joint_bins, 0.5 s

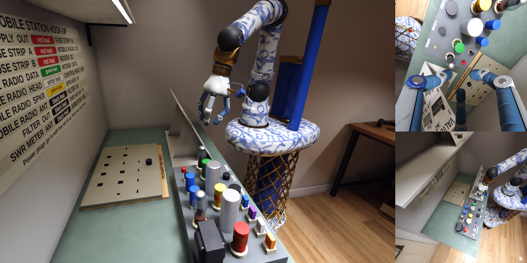R joints -68 13 -44 106 2 55 39, 458 186 269, 21 -4 -98, 94 -25 21, 36, tips 0 -26 147, 22 13 147, -23 13 146. Torso joints 576. Base. Camera 795 711 497, -45 -80 -40, -88 48 3

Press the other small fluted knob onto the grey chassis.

206 167 125 74 177 167 39 64 128 128 128 128 128 128 128 128 128 128 128 128 128
